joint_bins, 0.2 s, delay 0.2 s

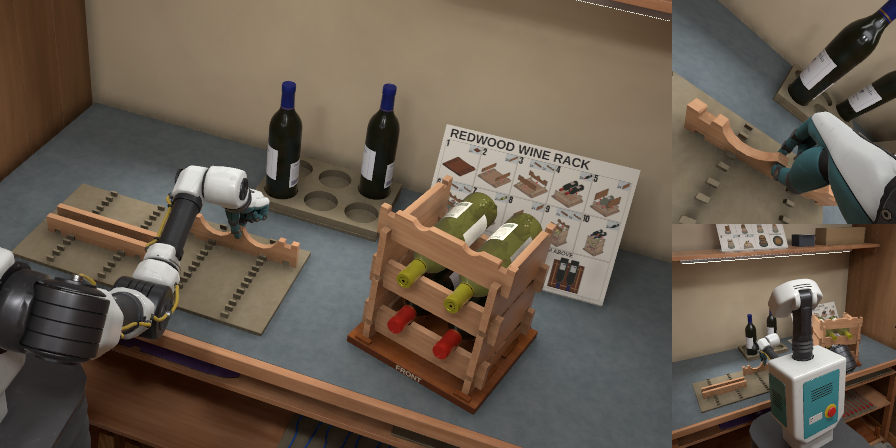R joints 49 -1 62 -6 -68 7, 695 -230 65, 5 0 -100, 99 -11 5, 2, tips 15 34 124, 16 58 126, 7 44 66, -10 40 59, -20 38 56. Torso joints 326. Base. Camera -766 -643 1262, 79 11 -61, 22 -97 10

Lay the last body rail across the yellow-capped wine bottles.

133 130 138 131 113 125 0 128 128 128 128 128 128 128 128 128 128 128 128 128 128 128 128 128 128 128
